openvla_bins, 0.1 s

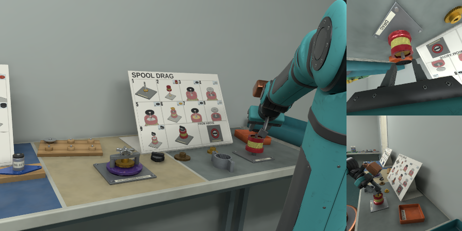R 305 48 1147, -2 46 89, -99 -11 4, 40. Camera 376, 10 -97 -22

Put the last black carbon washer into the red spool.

128 129 128 128 128 128 2
